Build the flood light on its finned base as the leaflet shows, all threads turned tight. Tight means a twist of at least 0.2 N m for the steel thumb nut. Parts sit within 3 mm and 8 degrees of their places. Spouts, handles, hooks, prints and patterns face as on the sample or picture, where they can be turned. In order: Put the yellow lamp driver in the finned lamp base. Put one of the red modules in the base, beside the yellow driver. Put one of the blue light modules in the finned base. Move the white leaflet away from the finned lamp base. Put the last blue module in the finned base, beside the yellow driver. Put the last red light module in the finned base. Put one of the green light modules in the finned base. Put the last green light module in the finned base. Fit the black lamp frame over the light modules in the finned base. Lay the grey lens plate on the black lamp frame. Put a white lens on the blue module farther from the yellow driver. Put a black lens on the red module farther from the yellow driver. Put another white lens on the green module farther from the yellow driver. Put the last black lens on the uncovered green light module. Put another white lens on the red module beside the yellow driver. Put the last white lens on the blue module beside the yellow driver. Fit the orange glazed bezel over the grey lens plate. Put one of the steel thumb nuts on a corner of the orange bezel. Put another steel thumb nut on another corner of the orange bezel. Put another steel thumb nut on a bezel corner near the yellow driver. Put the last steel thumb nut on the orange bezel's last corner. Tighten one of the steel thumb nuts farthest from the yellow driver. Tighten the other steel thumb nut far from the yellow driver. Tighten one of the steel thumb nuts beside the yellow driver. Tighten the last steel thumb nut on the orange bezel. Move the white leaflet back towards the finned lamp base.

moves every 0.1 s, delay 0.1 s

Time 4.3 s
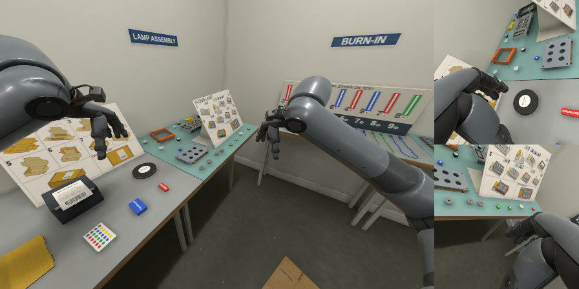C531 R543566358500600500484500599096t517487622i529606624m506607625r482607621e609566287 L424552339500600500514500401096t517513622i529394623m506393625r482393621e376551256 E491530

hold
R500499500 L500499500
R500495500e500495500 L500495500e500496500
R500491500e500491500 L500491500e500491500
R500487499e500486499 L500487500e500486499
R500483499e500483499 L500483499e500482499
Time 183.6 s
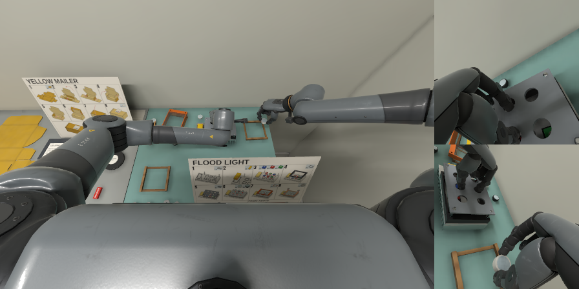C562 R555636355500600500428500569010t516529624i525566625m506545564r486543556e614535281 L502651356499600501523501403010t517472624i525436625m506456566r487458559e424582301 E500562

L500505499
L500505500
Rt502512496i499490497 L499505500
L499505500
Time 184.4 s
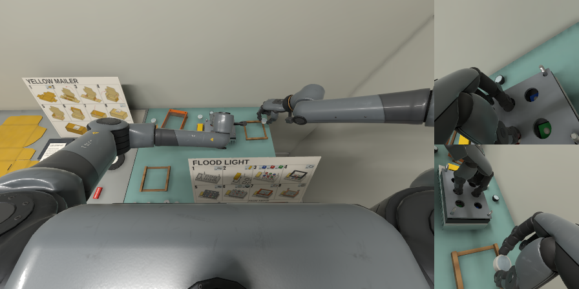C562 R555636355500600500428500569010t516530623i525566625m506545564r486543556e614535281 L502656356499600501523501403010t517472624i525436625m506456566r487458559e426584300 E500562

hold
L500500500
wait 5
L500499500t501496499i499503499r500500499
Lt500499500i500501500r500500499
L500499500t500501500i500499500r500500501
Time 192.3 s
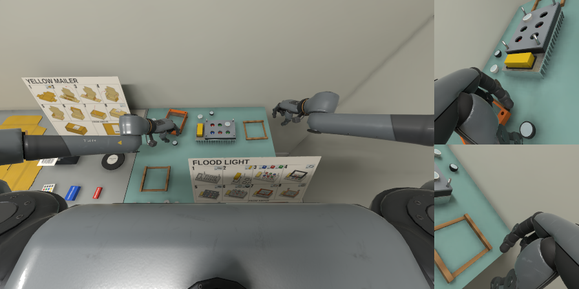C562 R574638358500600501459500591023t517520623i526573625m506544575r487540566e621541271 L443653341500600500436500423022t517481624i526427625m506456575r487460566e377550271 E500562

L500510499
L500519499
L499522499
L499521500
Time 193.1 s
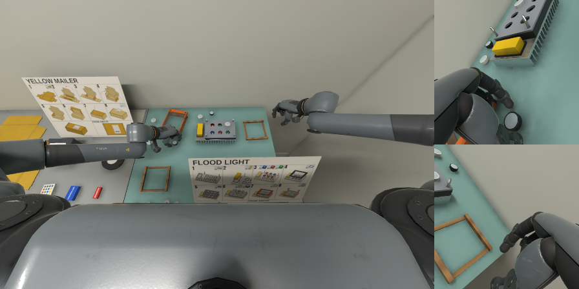C562 R573638358500600501459500591023t517520623i526573625m506544575r487540566e620541271 L443665340500600499436500423022t517481624i526427625m506456575r487460566e379561272 E500562

hold
hold
Lt500494500i500505500
L501500499501500500500
Lt500494500i500505500
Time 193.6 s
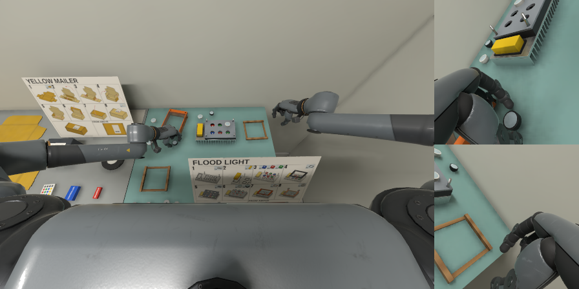C562 R573638358500600501459500591023t517520623i526573625m506544575r487540566e620541271 L443665340500600500436500423019t517478624i526429625m506456575r487460566e379561272 E500562

Lt500495500i500505500
Lt500496500i500505500
Lt500496500i500505500
Lt500498499i500503499
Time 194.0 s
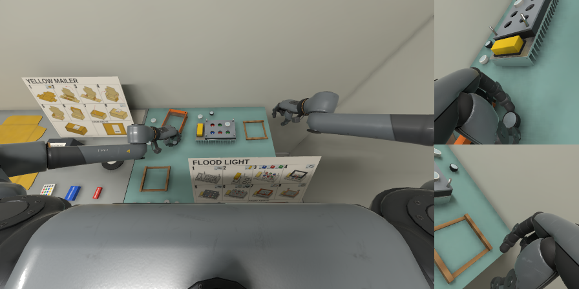C562 R573638358500600501459500591023t517520623i526573625m506544575r487540566e620541271 L443665340500600500436500423012t517473624i525434625m506456575r487460566e379562271 E500562

Lt501493498i500507498m500500498r500500498
Lt501489497i499511496m500500497r500500497
hold
Lt501488497i499512496m500500497r500500497
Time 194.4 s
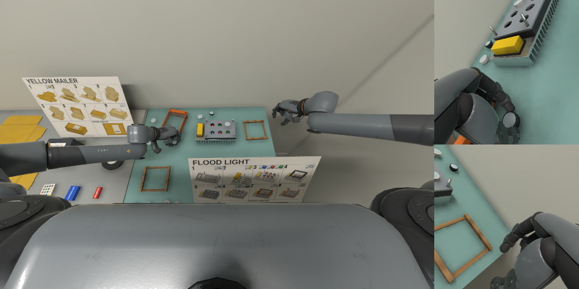C562 R573638358500600501459500591023t517520623i526573625m506544575r487540566e620541271 L443665340500600500436500423010t516472623i525436625m506456572r487459564e379562271 E500562

L500500500t502488497i499511497m500500497r500500497
Lt503488497m500500497
Lm500500497r500500497
L500499500
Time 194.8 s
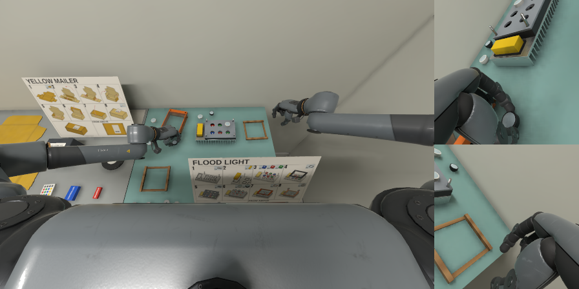C562 R573638358500600501459500591023t517520623i526573625m506544575r487540566e620541271 L443665340500600500436500423009t516472623i525436625m506456569r487459561e379562271 E500562

L500492500m500500497r500499497
L501482500
L508466501m500500497r500499498
L520456502
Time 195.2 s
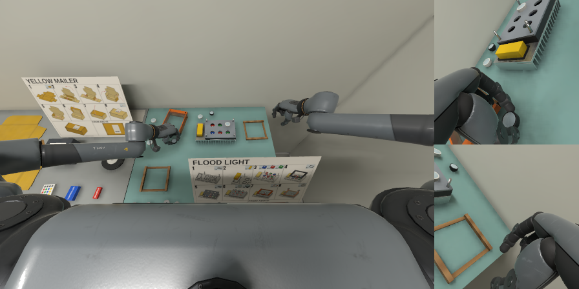C562 R574638358500600501459500591023t517520623i526573625m506544575r487540566e621541271 L444660340500600501436501423009t516472623i525436625m506456566r487459558e378559271 E500562

L535461505
R501500500 L548474507m500499499r500499499e513494526
L556486509e520507533
L558493510e524516533
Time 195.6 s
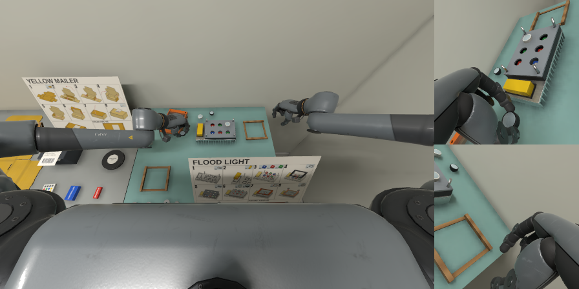C562 R574638358500600501459500591023t517520623i526573625m506544575r487540566e620541271 L460645343500600501436501423010t516472623i525436625m506456564r487458557e380551277 E500562

L558496509
L558497509
L558497509
L556497509
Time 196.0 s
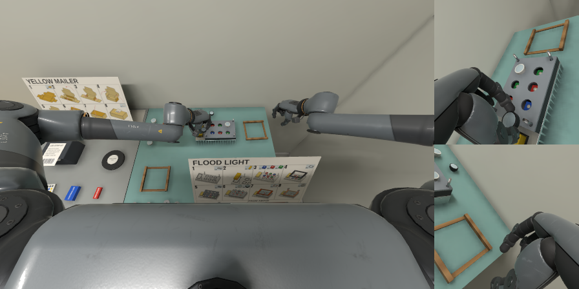C562 R574639358500600501459500591023t517520623i526573625m506544575r487540566e621541271 L486644347500600500436500423010t516472623i525436625m506455564r486457557e392559292 E500562

L544498507e533508523
L530498505e524502516
L515498502e512503507
L504500500500501500500e503503501
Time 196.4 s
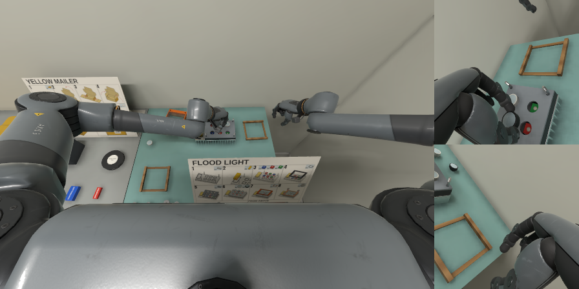C562 R573639358500600500459500591023t517520623i526573625m506544575r487540566e620541271 L503643350500600500436500423010t516472623i525436625m506455564r486457557e406563301 E500562

L499500499
hold
L499501500
L499507501500499500500
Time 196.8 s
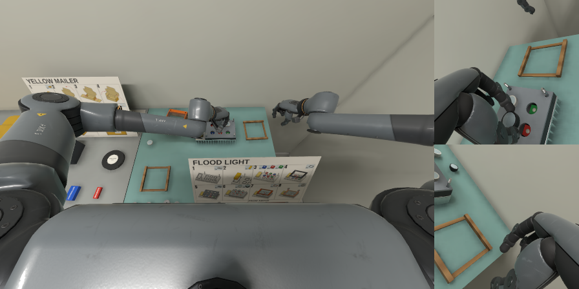C562 R574638358500600501459500591023t517520623i526573625m506544575r487540566e621541271 L504643350500600500435500424010t516472623i525436625m506455564r486457557e407564302 E500562

L498513501t504489497i499512496
L498515500
L498515500500500499500
L500513499
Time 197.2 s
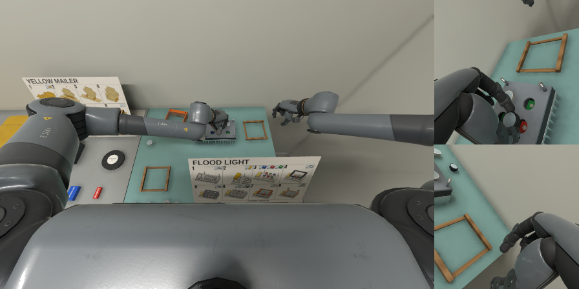C562 R574638358500600501459500591023t517520623i526573625m506544575r487540566e620541271 L503648350500600500436500423010t517472623i525436625m506455564r486457557e408567301 E500562

L500509500
hold
hold
hold
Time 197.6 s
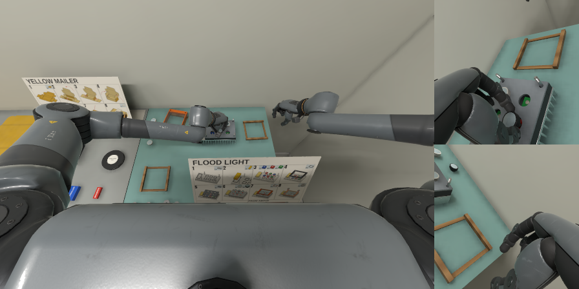C562 R574638358500600501459500591023t517520623i526573625m506544575r487540566e620541271 L503651350501600500436500423010t517472623i525436625m506455564r486457557e408570300 E500562

L500500500
L500501501
L501502501
L501504500
L500504500
L500504500
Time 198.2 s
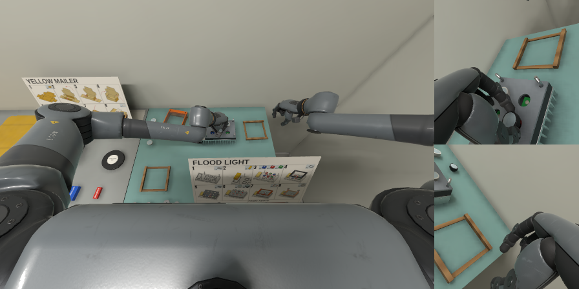C562 R574638358500600501459500591023t517520623i526573625m506544575r487540566e620541271 L503652350500600500436500423010t517472623i525436625m506455564r486457557e409570300 E500562

L500503500
hold
hold
Lt501488498
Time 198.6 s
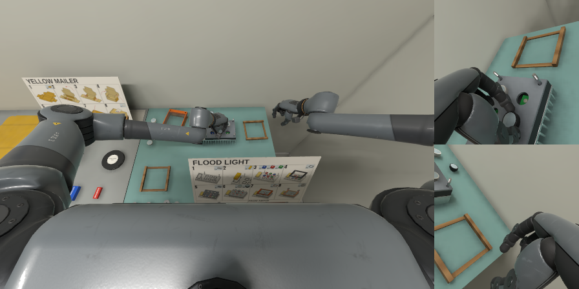C562 R574638358500600501459500591023t517520623i526573625m506544575r487540566e620541271 L503654350501600500436500423010t517472623i525436625m506455564r486457557e409571300 E500562

hold
L500501500
L500502500
hold
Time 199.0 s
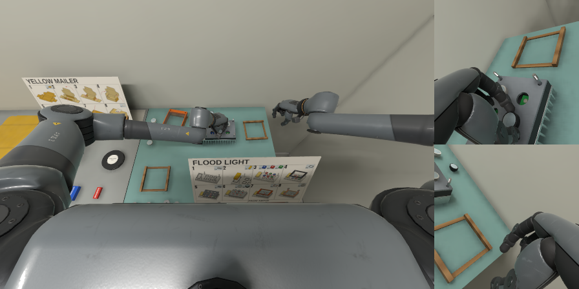C562 R574638358500600501459500591023t517520623i526573625m506544575r487540566e620541271 L503654350501600500436500423010t516472624i525436625m506455564r486457557e409571300 E500562

hold
L499501500t502494499i500506499
L499500500t501500500i500501500
Lt500501500i500499500
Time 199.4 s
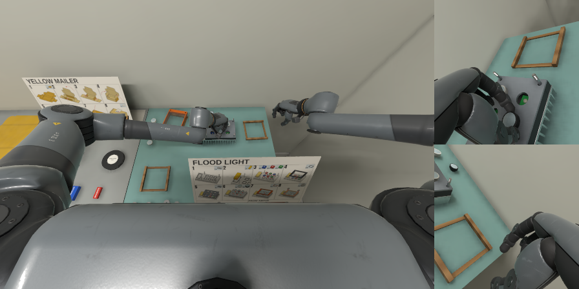C562 R574638358500600501459500591023t517520623i526573625m506544575r487540566e620541271 L503654350501600500436500423010t516472624i525435625m506455564r486457557e409571300 E500562

Lt500502500i500499500
Lt500502500i500498500
Lt500503500i500498500
Lt500504500i500497500
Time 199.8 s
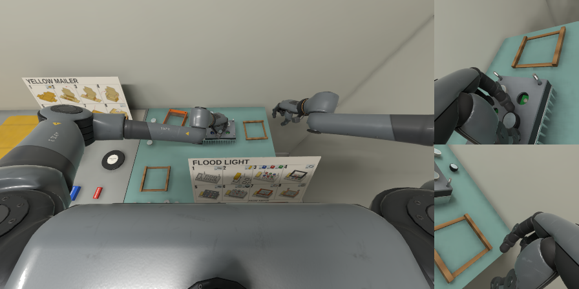C562 R574638358500600501459500591023t517520623i526573625m506544575r487540566e620541271 L503654350501600500436500423014t516475624i525433625m506455564r486457557e409571300 E500562

Lt500504500
hold
L500496499t500506500i500496500m500501503r500501502
L500488499t500506500i500494500m500500506r500501505
L489482499500499500500t500503500i500496500m500500506r500501505e489483500
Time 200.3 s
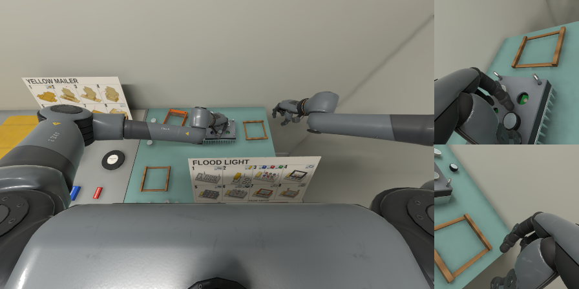C562 R574638358500600501459500591023t517520623i526573625m506544575r487540566e620541271 L503653350500600500436500423020t516479624i526430625m506456564r486458557e409571300 E500562

L468481497500498501500t501499500i500499500m500500506r500501505
L450486495500497500500m500500505r500501505
L442494494499497500500m500500504r500501505
L440500493499497500500m500500503
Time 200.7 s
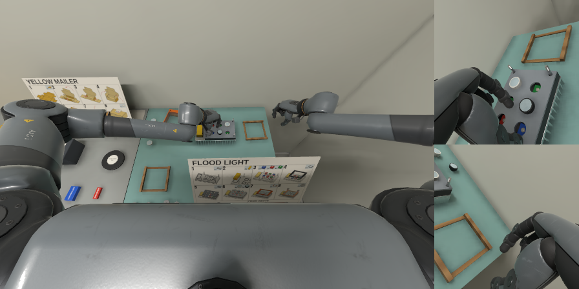C562 R573639358500600501459500591023t517520623i526573625m506544575r487540566e620541271 L490646349500600500438500422023t517481624i526427625m506456572r487459563e398564295 E500562

L441501493500497500500e468482469
L441502494500497500500e472478470
L441502494500497500500e476478470
L441502494499497500500e479480469
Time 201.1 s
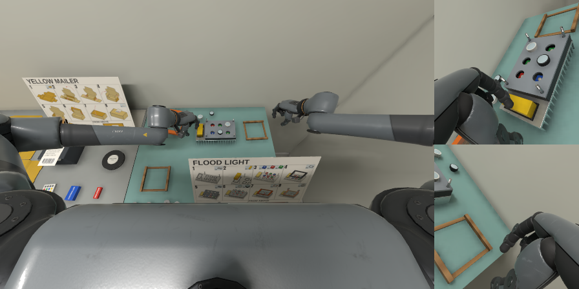C562 R574639358500600501459500591023t517520623i526573625m506544575r487540566e620541271 L464646346500600500442500419023t517481624i526427625m506456575r487460567e384555282 E500562

L440502494499497500500e483483470
L440503494500497500500e486482472
L440502494500497501500
L441504494500497501500
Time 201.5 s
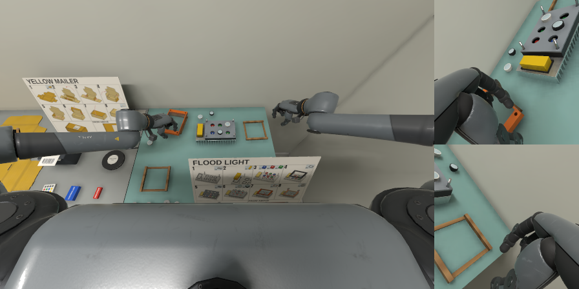C562 R574638358500600501459500591023t517520623i526573625m506544575r487540566e621541271 L438647344500600500445500416022t517481624i526427625m506456575r487460567e376547269 E500562

L441506495500497500500
L450510495500497500500
L466513497
L482512498500499500500
